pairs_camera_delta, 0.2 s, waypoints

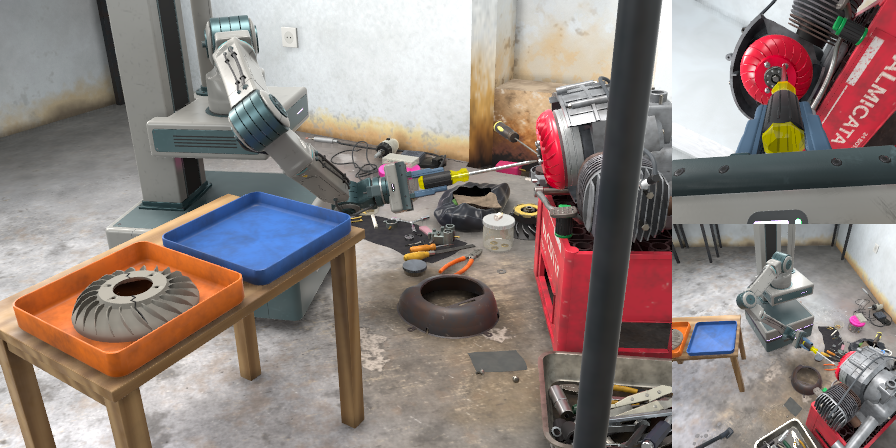R 238 -101 1622, 96 -18 -20, 16 98 -9, 31. Base. Camera 952, -6 -91 -42

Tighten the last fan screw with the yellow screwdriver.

position x=+1 y=+2 z=-1 rotation rx=-30.5 ry=+6.1 rz=+6.7 grip=-10 | base forward=+0 left=+0 turn_left=+0.0
